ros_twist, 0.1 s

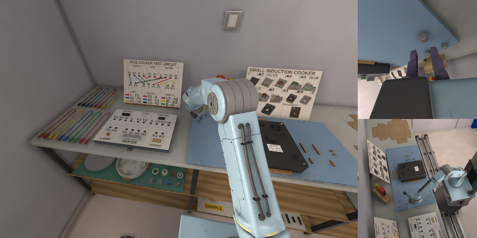R 649 171 61, 33 -26 -91, 62 79 -1, 25. Base. Camera 23 198 598, 74 12 -67, 16 -99 0

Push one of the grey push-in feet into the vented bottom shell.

twist: {linear: {x: 0.001, y: 0.004, z: -0.013}, angular: {x: -0.29, y: -0.40, z: 0.04}}
gripper: {position: 0.025}
cmd_vel: {linear: {x: 0.000, y: 0.000}, angular: {z: 0.00}}
